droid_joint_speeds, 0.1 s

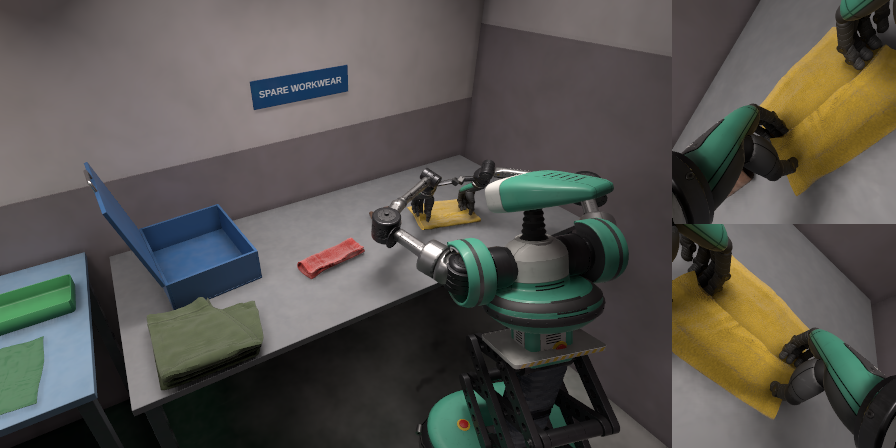R joints 123 32 -97 87 -100 72 -129, 646 -73 30, -18 -2 -98, 98 12 -18, 39, tips 15 20 124, 21 74 125, 4 74 125, -13 74 121, -28 75 109. L joints 117 36 -89 88 76 -76 45, 648 103 28, -18 4 -98, -97 14 19, 39, tips 15 -20 124, 21 -73 125, 4 -74 125, -13 -74 122, -28 -75 109. Torso joints 90. Base. Camera -775 738 1003, 82 -15 -55, -21 -98 -4

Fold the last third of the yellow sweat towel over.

[-0.02, 0.09, -0.03, 0.15, -0.28, -0.24, 0.19, 0.60, 0.000, 0.000, 0.000, 0.000, 0.000, 0.000, 0.000, 0.000, 0.000, 0.000, 0.000, 0.000, 0.000, 0.000, 0.000, -0.05, 0.08, 0.01, 0.08, -0.19, 0.22, 0.05, 0.59, 0.000, 0.000, 0.000, 0.000, 0.000, 0.000, 0.000, 0.000, 0.000, 0.000, 0.000, 0.000, 0.000, 0.000, 0.000, 0.000, 0.000, 0.000, 0.00]
